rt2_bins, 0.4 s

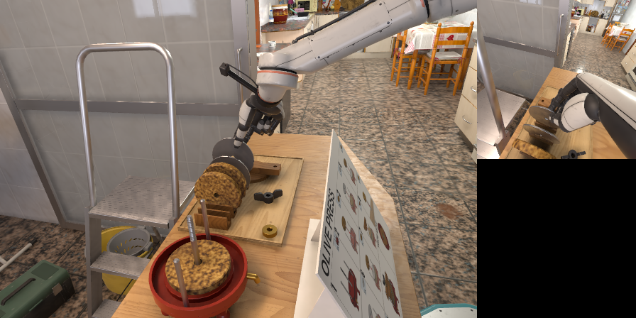R 837 32 172, 45 11 -89, 13 -99 -5, 0, tips 21 56 176, 33 75 178, 8 75 177, -14 58 82, -30 58 75. Base. Camera 481 781 555, 39 -79 -47, -91 -40 -7

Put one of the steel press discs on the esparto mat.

0 123 139 199 175 133 130 255 128 128 128 128 128 128 128 128 128 127 129 128 128 129 128 128 128 128
